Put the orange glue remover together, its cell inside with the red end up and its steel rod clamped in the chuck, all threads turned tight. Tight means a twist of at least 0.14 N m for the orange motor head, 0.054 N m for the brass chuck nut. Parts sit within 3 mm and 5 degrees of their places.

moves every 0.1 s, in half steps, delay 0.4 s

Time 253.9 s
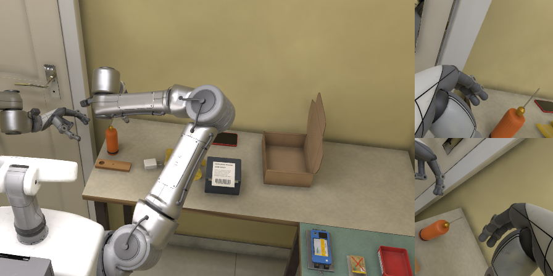C540 R445744569533594509473500596059t512513634i525588636m507589636r489544571e512681494 L405777585586550492490500400074t511494634i526404635m507403635r489456571e303708519

done
